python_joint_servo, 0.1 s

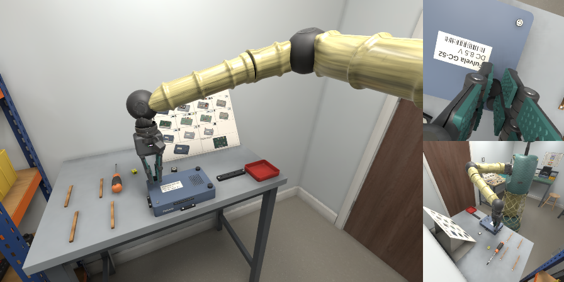R joints 98 38 67 90 101 74 -106, 803 -177 88, -7 3 -100, 42 91 0, 13. Torso joints 664. Base. Camera 329 110 472, 57 -70 -44, -77 -63 1
arm.servo_j([1.715, 0.658, 1.173, 1.579, 1.766, 1.288, -1.847])
arm.gripper.move(0.013)
torso.move(0.664)
base.move(0.000, 0.000, 0.000)

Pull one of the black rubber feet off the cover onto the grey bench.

arm.servo_j([1.702, 0.636, 1.169, 1.454, 1.759, 1.286, -1.942])
arm.gripper.move(0.000)
